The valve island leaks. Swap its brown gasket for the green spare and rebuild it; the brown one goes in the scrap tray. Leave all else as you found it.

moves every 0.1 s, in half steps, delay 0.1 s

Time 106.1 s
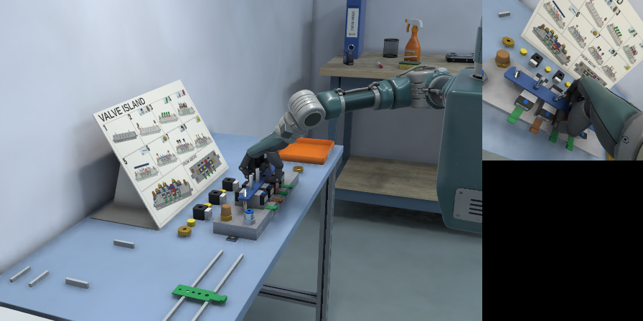C521 R512629549500600500406500534011t517528605i518566606m506544572r490540564l479539557e614571565

Rt501509498i502490497m500500497r500500497
Rt501509497m500500497r500500497l500500498
Rt501509497i502489496m500500497r500500497l500500498
Rt501509496i502488495m500500497l500500498
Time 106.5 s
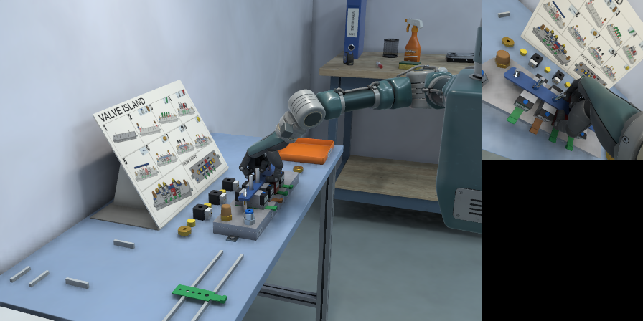C521 R512628549500600500406500534011t517529606i518566608m506544568r490540560l479540555e614571565

Rm500500497r500501497l500501498
hold
Rm500501497l500501498
Rr499501499
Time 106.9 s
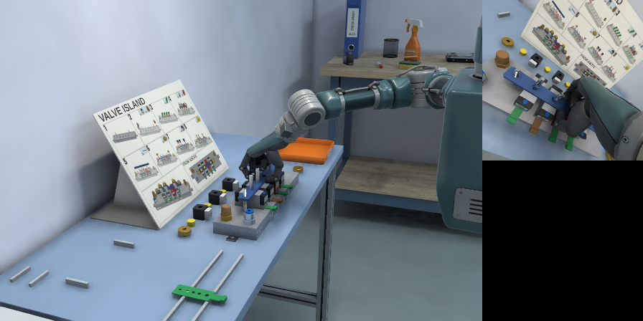C521 R512628549500600500406500534011t518529606i518565608m506544564r490541557l478541552e614571565

hold
hold
R503484495r500502499l500501500
R503466495
R503450497
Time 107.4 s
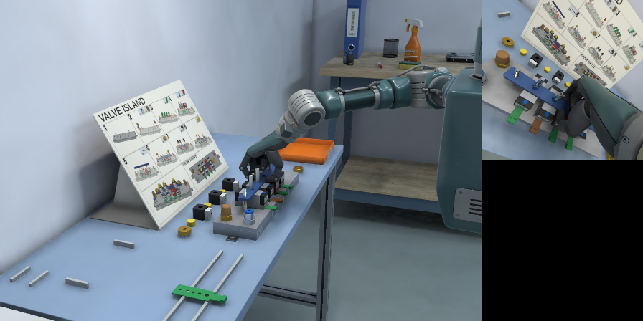C521 R512627549500600500406500534011t518529606i518565608m506545563r490542556l478542551e614570565

R503444497
R501448496
R501458498
R502474501
